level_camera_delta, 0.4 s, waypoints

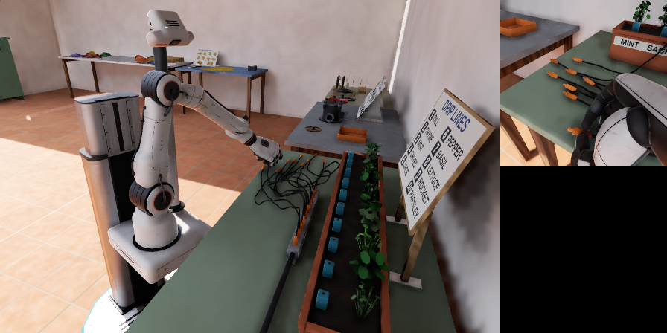R 111 600 1336, 8 86 50, 99 0 -16, 0, tips 25 53 154, 26 80 156, 9 61 95, -14 57 85, -30 57 77. Base. Camera 1420, 1 43 90, 100 -3 0

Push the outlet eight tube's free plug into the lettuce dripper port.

R500479501500500500500t501504498i501496498m500500496r499501496l500501497 B500500500
